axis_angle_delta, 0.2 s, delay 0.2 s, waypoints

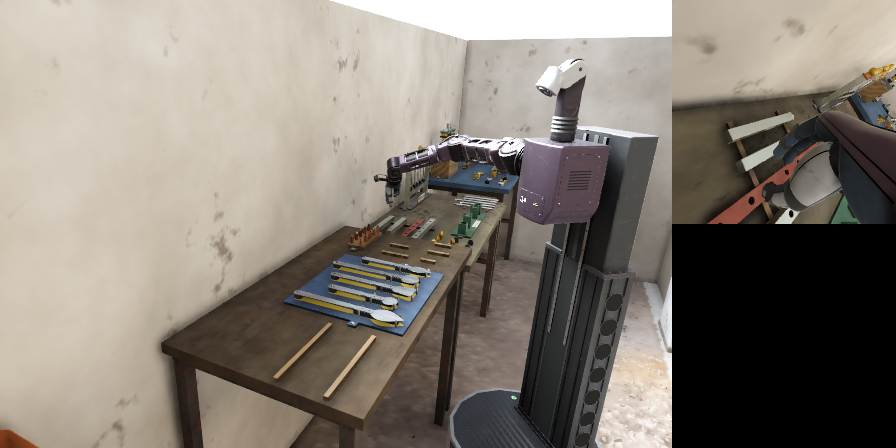R 305 -691 923, -6 3 -100, -20 -98 -2, 28, tips 12 20 105, 20 59 105, 6 62 105, -8 34 56, -18 32 50. Base. Camera 922 1104 1462, -20 -93 -32, -98 20 1

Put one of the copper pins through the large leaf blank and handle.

position: 3.3 4.3 -0.2; rotation: 0.03 -0.04 1.00 19.0; gripper: 1.0; thumb: 0.1 0.7 -0.1; index: -0.1 -0.6 -0.1; middle: 0.0 -0.8 -0.1; ring: 0.0 0.0 -0.1; little: 0.0 0.0 0.0
base: 0.0 0.0 0.0
